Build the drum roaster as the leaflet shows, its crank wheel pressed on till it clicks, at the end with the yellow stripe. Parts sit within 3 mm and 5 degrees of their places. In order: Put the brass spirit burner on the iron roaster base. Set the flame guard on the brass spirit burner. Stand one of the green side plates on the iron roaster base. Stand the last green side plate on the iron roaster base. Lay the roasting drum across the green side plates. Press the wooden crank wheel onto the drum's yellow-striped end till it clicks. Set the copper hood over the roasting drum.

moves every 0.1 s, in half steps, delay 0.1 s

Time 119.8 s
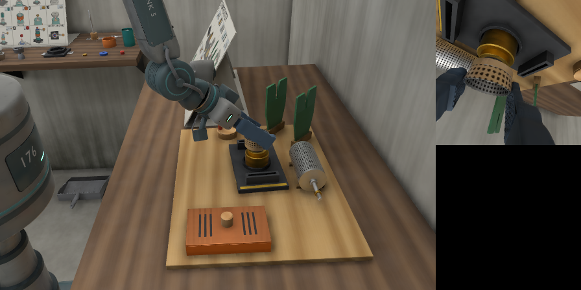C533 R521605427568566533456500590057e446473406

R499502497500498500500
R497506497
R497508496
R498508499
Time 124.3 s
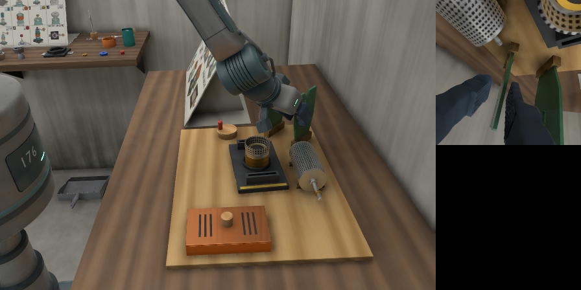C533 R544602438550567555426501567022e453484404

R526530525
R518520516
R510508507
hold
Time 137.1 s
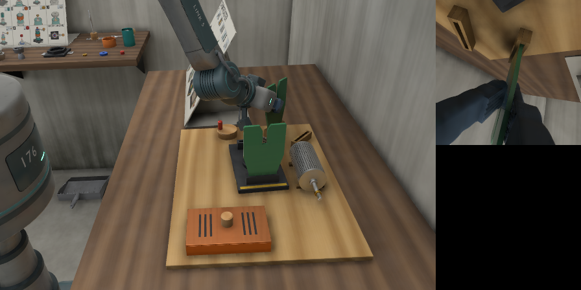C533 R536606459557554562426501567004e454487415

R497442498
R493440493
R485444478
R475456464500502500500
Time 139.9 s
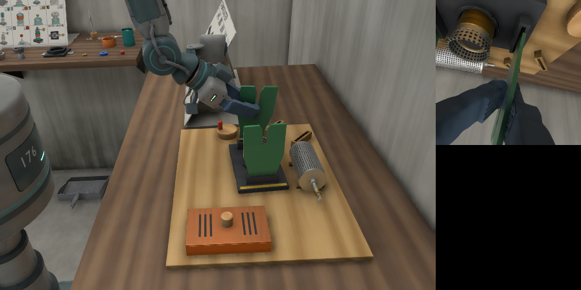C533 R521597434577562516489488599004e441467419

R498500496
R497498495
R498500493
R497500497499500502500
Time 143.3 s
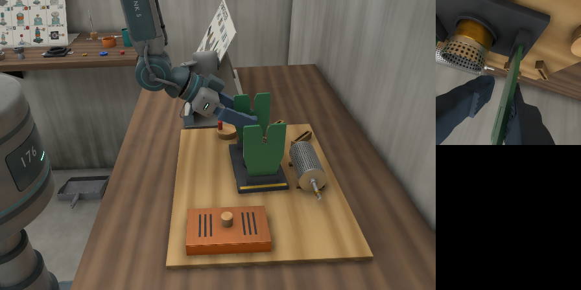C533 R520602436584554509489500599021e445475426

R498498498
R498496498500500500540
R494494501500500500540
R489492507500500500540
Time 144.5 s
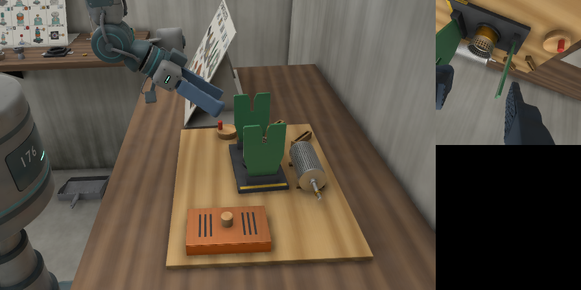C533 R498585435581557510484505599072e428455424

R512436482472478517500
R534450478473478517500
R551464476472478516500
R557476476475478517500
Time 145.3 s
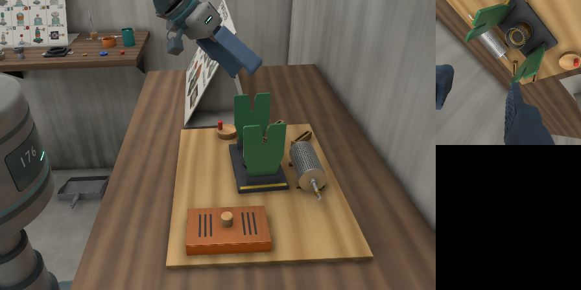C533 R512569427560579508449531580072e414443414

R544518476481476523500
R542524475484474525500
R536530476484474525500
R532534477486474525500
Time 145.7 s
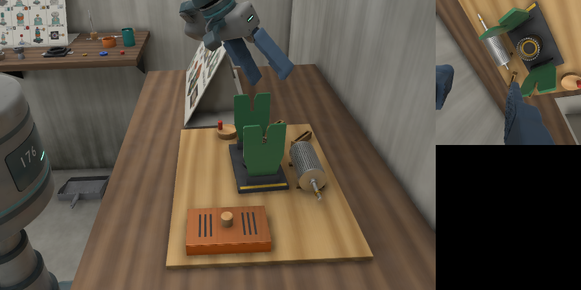C533 R522573422545589506430530565072e424450412

R528536479487474524500
R527536480490472525500
R525538481490472527500
R524540482492472526500
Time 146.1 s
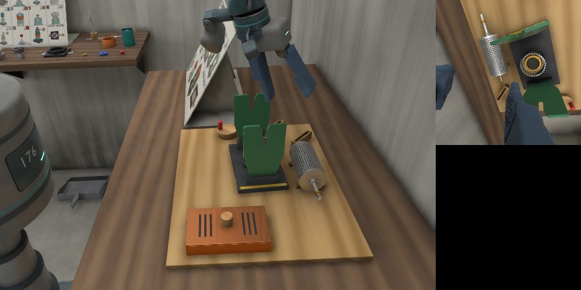C533 R529581417526596504414521547072e436460411

R524542482493472523500
R522542481494470523500
R522542482496470524500
R523544482497470523500
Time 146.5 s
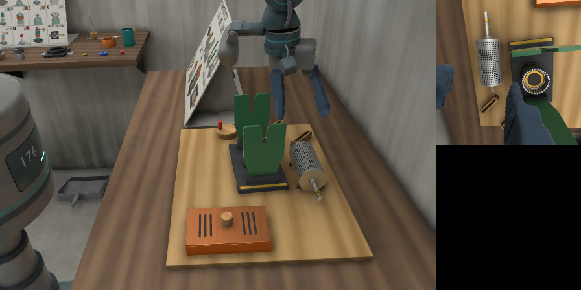C533 R534590413507600502404506527072e448476410

R523546485497470523500
R519546484498470523500
R514540488501474516500
R509530491501480510500
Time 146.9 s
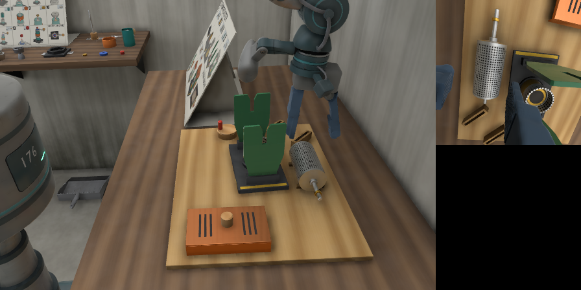C533 R539600410488599500401488505072e458498409

R504514496500490504500
hold
R498498500500500500500
hold
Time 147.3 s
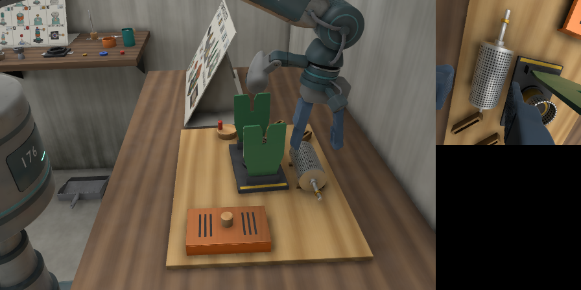C533 R541604409483599499402483496072e461509408

hold
hold
hold
R496496500
R494496500
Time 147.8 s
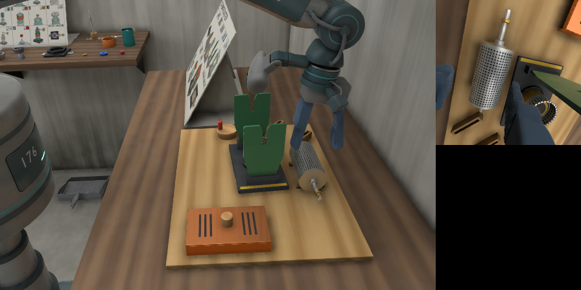C533 R541605409483598499402483496072e461510408

hold
hold
hold
R494516500
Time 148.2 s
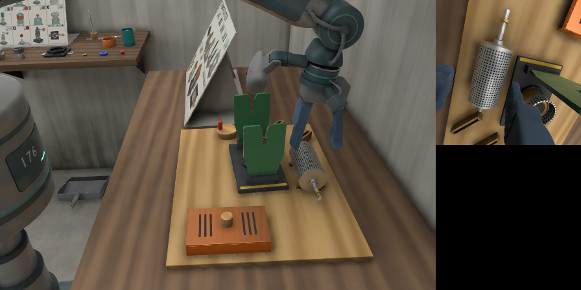C533 R540604409483598499402483496072e461509408

R492538501498500498500
R490556501
R490558501
R492548501
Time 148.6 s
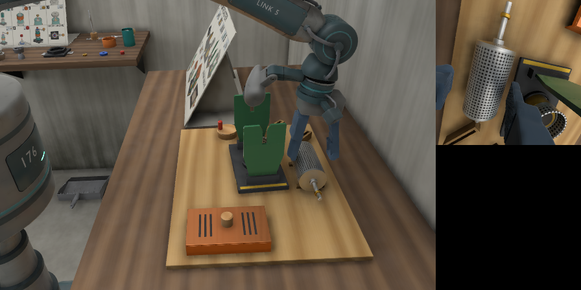C533 R539613409483599498402483496072e462512409

R494534500
R496514500
hold
hold
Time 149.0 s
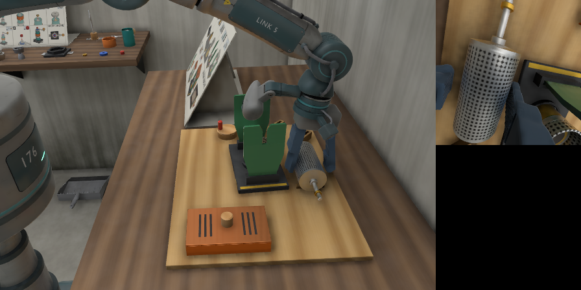C533 R539620409483599498402483496072e463516409

R498496498500500500474
hold
R496498500
hold
hold
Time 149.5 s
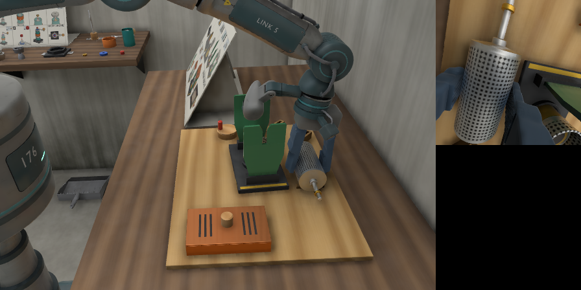C533 R539620409483599498402483496057e463517409

hold
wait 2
R496478500
R496456502
R497428508
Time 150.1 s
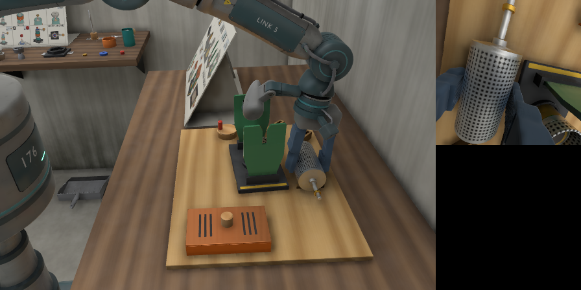C533 R539619409483599498402483496057e463516409

R495412518500498500500
R492400527500496500500
R486398531500494500500
R472406530
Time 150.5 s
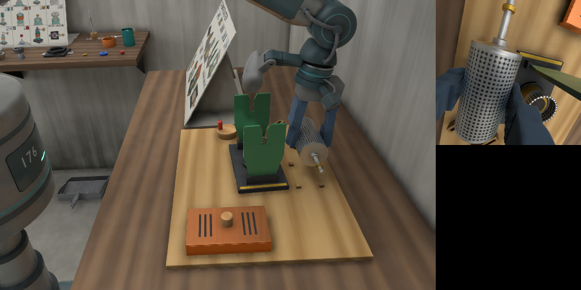C533 R539603412483599498402483494057e460504410

R453420522500496500500
R430442513500496500500
R412460507500496500500
R406478502
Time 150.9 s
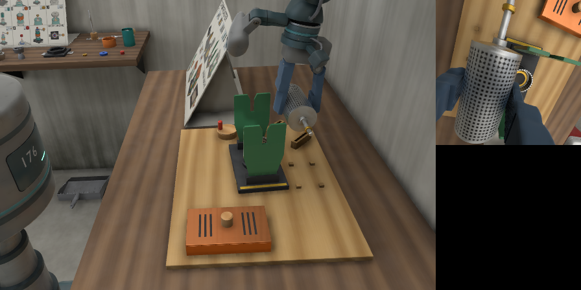C533 R530587417484599497402484491057e453484413

R416488499500498500500
R442504498500498502500
R468512500
R488510500
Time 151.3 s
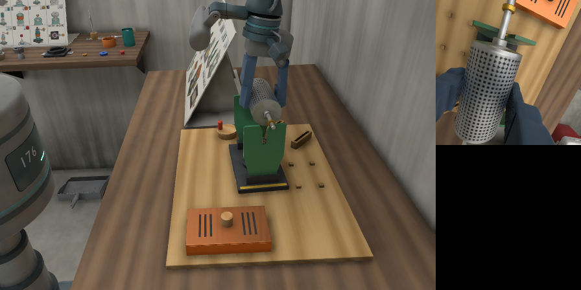C533 R513584417484599497402484489057e443469413

hold
hold
hold
hold
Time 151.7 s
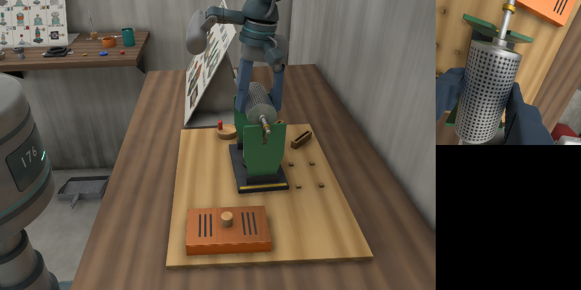C533 R512586417483599497402483489057e443470413

R500498498
hold
R500496498
hold
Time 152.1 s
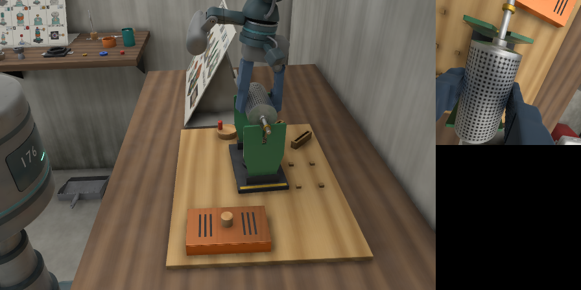C533 R512586417483599497402483489057e444470413

hold
hold
R498500500500500498500
R498504498
R498506496
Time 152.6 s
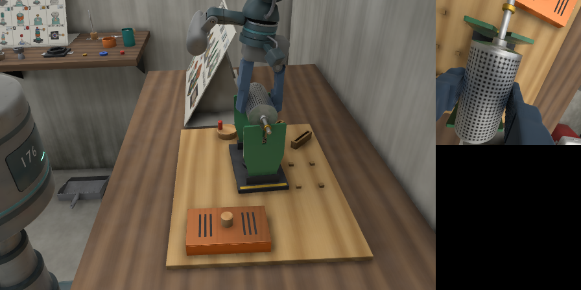C533 R512587417484599497402484489057e444470413

R498506496
R498506498
R498508500
R498508500
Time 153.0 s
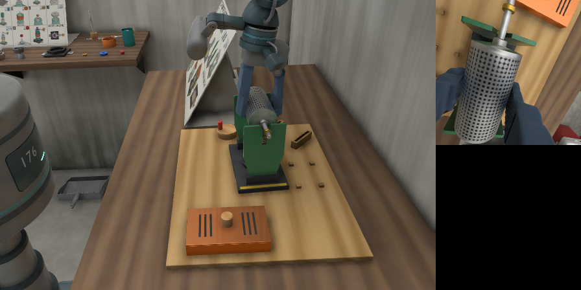C533 R512589417484599497402484489057e444471413

R498508500
R498508500
R498508500
R498506500
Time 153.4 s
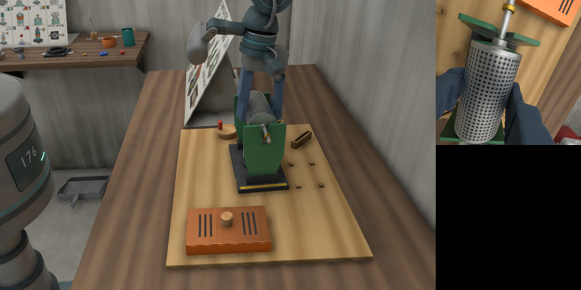C533 R513591417484599497402484489057e445472413

R498506500
R496506500
R496508502
R498508502
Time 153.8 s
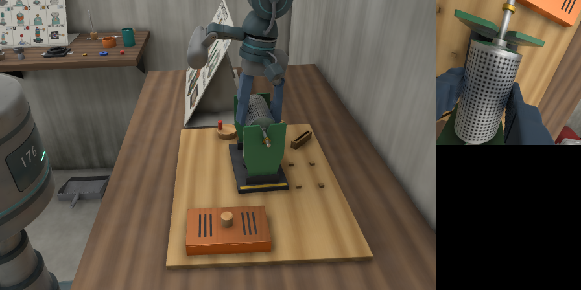C533 R512594417484599497402484489057e446473413

R498508502
R498506500
R498506500
R498508500
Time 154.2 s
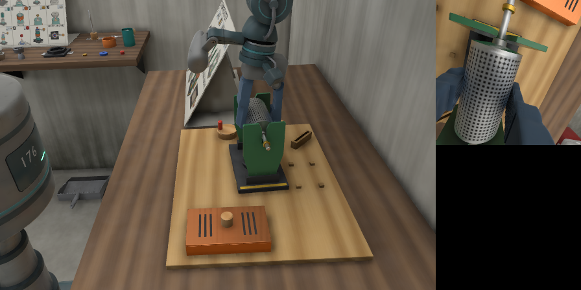C533 R512596417484599497402484489057e447474413

R498508500
R498506500
hold
R498498500
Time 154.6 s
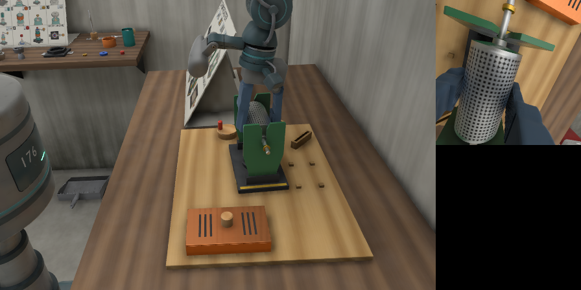C533 R512598417484599497402484489057e448476413

hold
hold
R498498500500500500512
hold
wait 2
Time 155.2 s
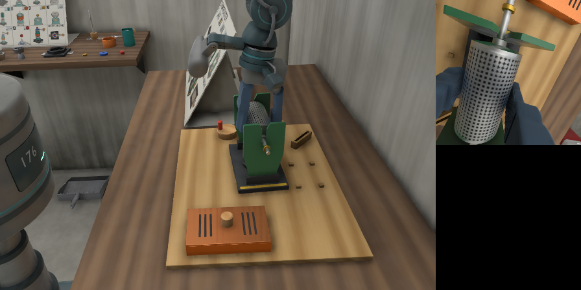C533 R512598417484599497402484489067e448476413

hold
hold
R496486500
R494470500
R500442500
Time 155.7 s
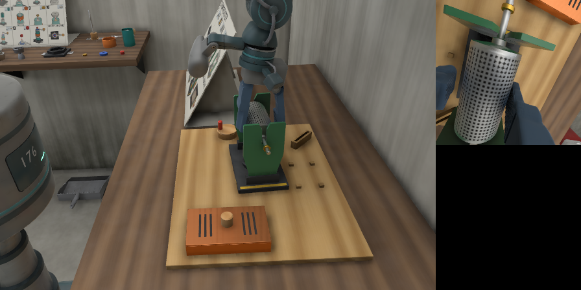C533 R512598417484599497402484489069e447475413

R506422504500500496500
R504412512500506486500
R494418520498510476500
R480442530496514472500
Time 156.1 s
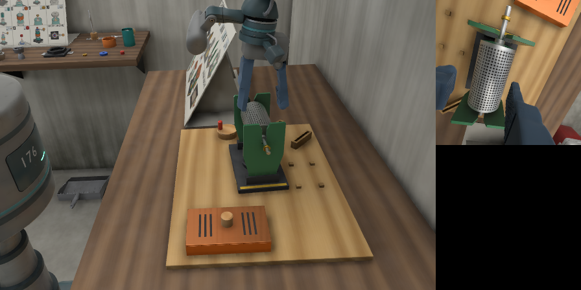C533 R513584418488599497401488491069e441467414

R469470537499516470500
R463496541503520470500
R457512539505522470500
R455524537509524472500
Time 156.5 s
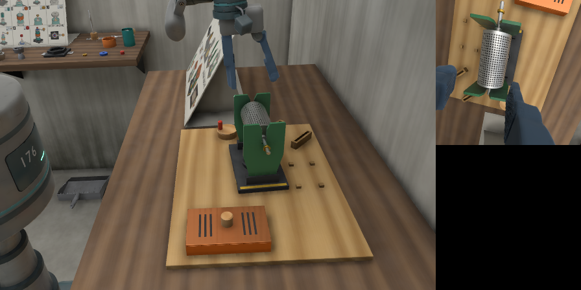C533 R508576426510599497401510502069e428453417

R455530537513524472500
R456532535516522474500
R456534536520522478500
R458534534524522480500
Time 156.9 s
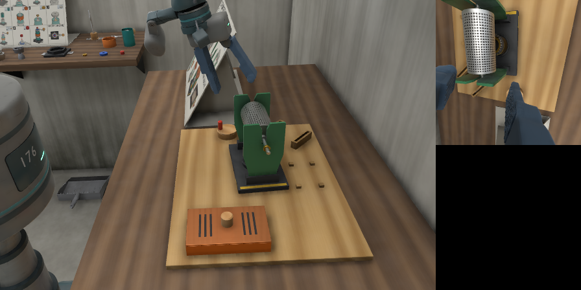C533 R499583434529596501406529521069e420448420

R460536533526522482500
R461534531528522485500
R461534533528520487500
R464534538530518490500
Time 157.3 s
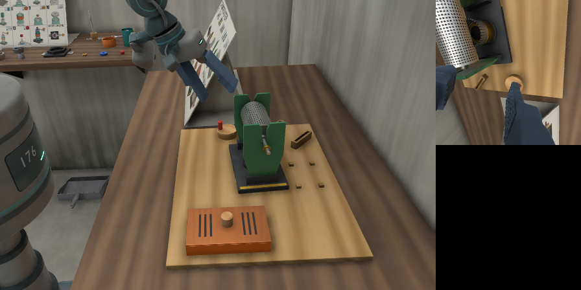C533 R492590440543590512416535541069e420448422

R472534536532518492500
R485532533534516493500
R494534533531516493500
R504532530531516494500
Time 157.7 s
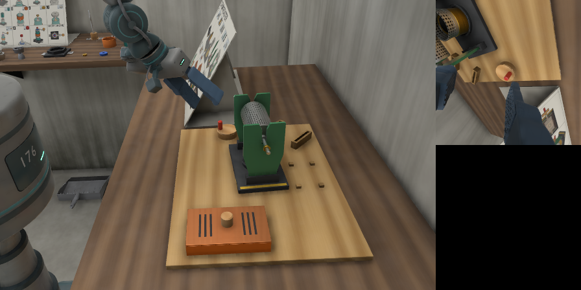C533 R486598448551582525424529559069e426454425

R512528528533516493500
R521524525533516494500
R524522524531514493500
R524520521531514494500
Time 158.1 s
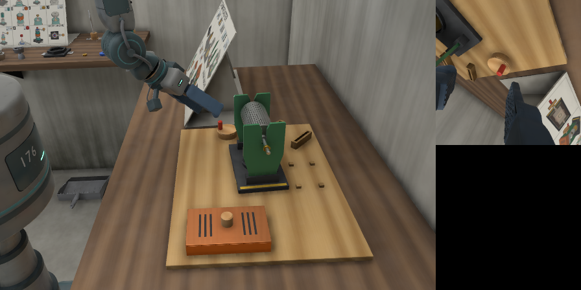C533 R489604454558573537433516573069e436464427

R522518518530512495500
R519512514524510495500
R511506508516506496500
R505500503
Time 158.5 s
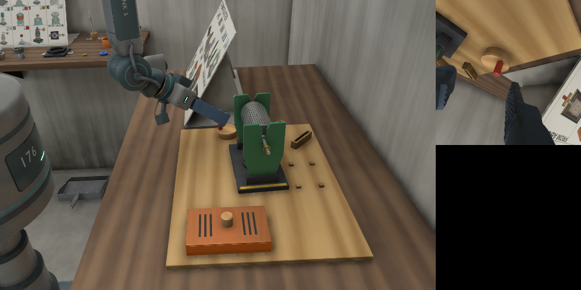C533 R494609459564562545441503580069e444474428

R500498500504502498500
R498496499501500498500
hold
hold
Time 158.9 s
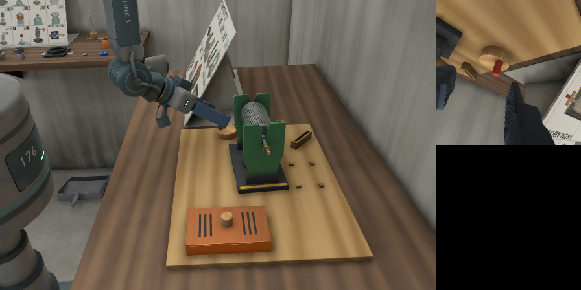C533 R494609459565560546442500581069e445476428

R509514505
R520530510
R527544514
R530544516
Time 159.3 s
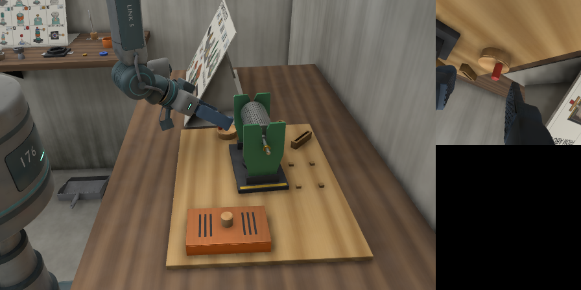C533 R497612460565560547442501581069e447479428

R527534514
R521520509
R509508502
hold
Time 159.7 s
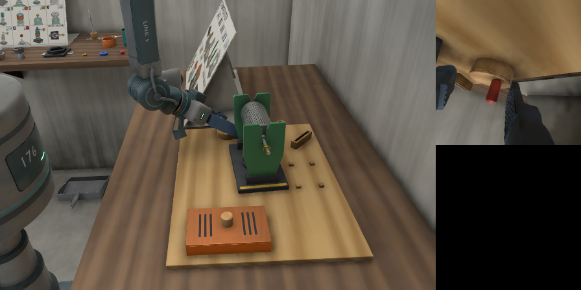C533 R503620463565560547441501581069e451487431

hold
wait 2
R498498499500500500471
hold
hold
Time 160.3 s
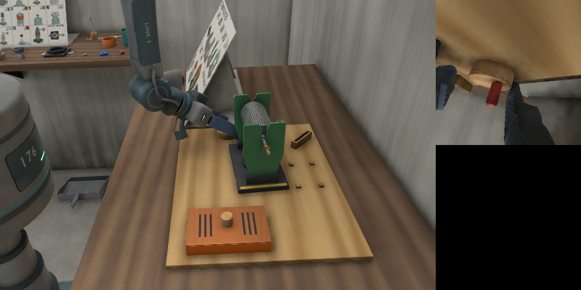C533 R503620463565560547442501581069e451487431

R498496499
hold
hold
hold
hold
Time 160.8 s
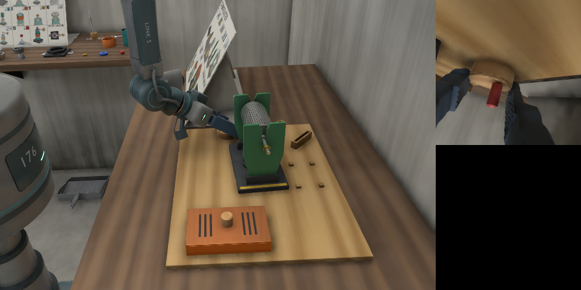C533 R503620463565560547442501581052e451487431

R498476499
R495454496
R483430489506502502500
R468418479512504504500
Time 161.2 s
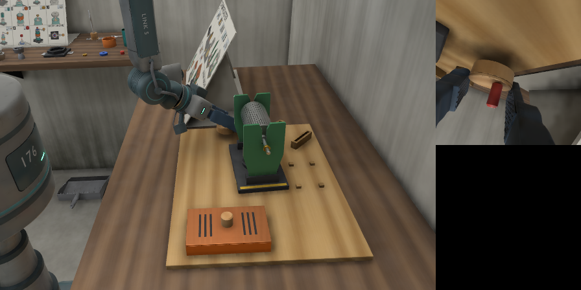C533 R503614463565560547442500581052e449483430

R461414470520506509500
R460416462527510512500
R467426456531512515500
R476438451533512515500
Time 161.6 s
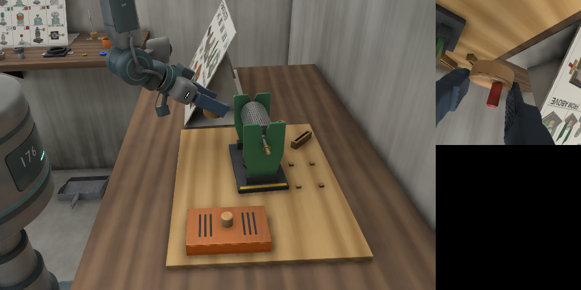C533 R495597456564557552447483583052e441468422

R484452443534512515500
R492460438535512517500
R501468433533512515500
R508476431533512514500
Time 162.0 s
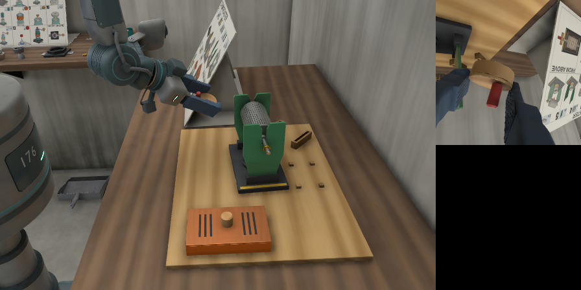C533 R492588444562551559458457580052e437462408

R515486429533512515500
R519492429532512516500
R522494431533512515500
R521494430533512515500
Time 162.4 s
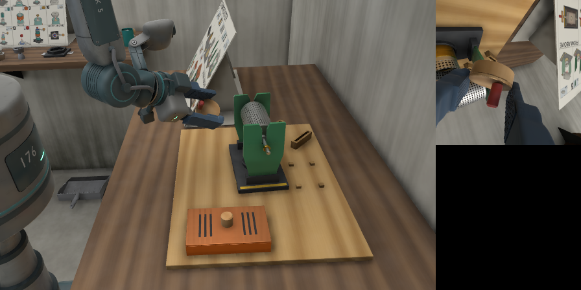C533 R496585429562543566471435570052e438464392

R521494431533512514500
R521494428533512515500
R521496429531514514500
R521496431531514516500
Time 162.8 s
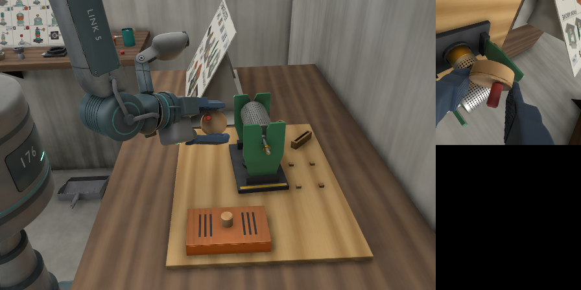C533 R500585414563534570485417554052e439470378

R524496432533514516500
R526496433533512515500
R529498433533512514500
R533500435531512515500
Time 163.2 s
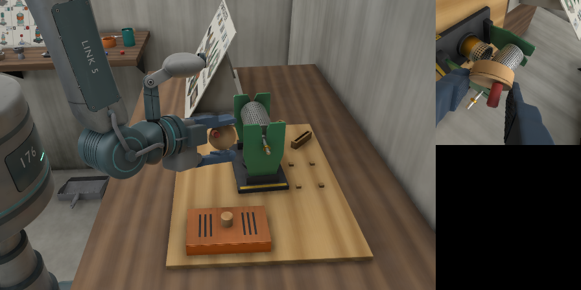C533 R506585399566525571499406533052e439477367

R542504435531514515500
R553506435532514514500
R567514440526512512500
R577518447520510510500
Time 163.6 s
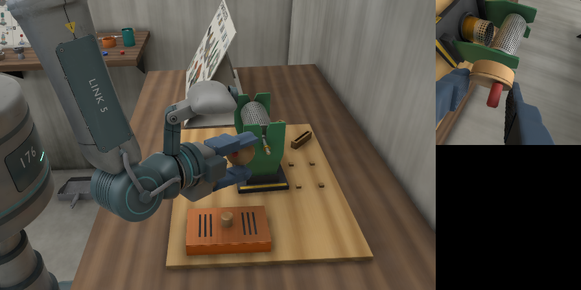C533 R516586385570516570512401510052e440486359

R567516468511506506500
R548512493504504503500
R526506515
R510502526
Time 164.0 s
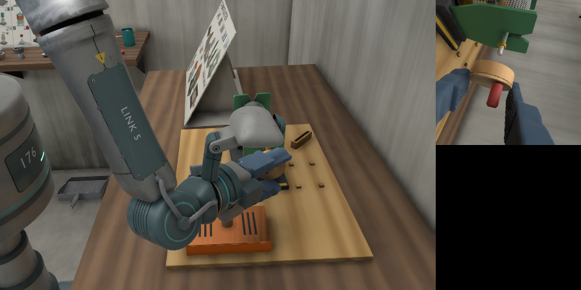C533 R529590379571513569516401502052e444497357

R500498522
hold
hold
hold
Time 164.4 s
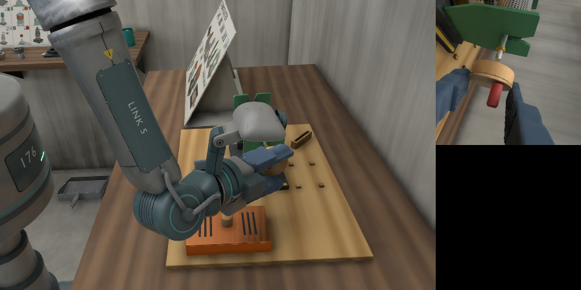C533 R529590382572514568516401503052e446496359

hold
R497498504
R497498506
hold
R497496504
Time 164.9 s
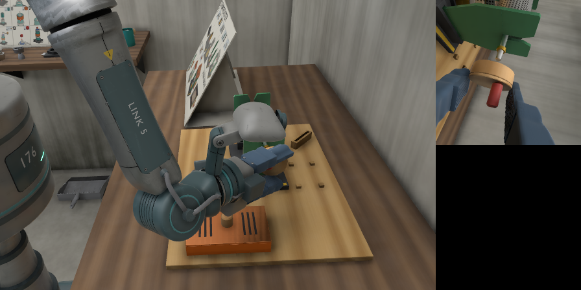C533 R529590383572514568516401503052e446497359

hold
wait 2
R497496506502500500500
R496496512
R496496513
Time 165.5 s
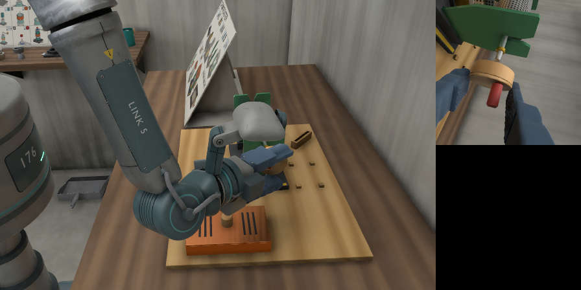C533 R529590383572513569516401502052e446496360

R496496513
R496496513
R496498513
R498498514
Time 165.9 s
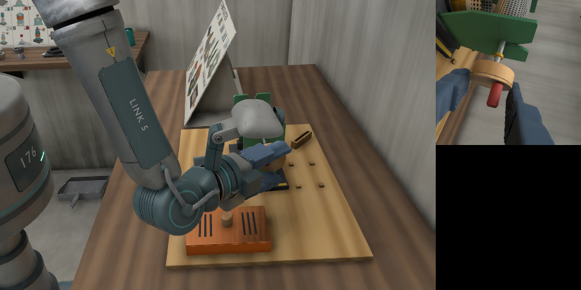C533 R529590385572513569516401502052e446496361

R498496514
R496496513
R496496513
R496498513
